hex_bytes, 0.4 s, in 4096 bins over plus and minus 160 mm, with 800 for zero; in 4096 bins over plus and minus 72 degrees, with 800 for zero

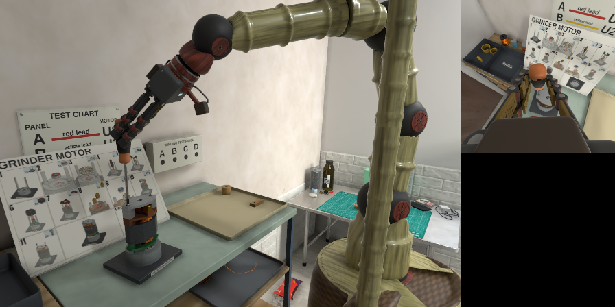R -227 97 627, -70 69 16, 21 -1 98, 32. Camera 440, 0 22 97, 100 0 0

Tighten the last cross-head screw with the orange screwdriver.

80F7C77FE6B880B93ED81
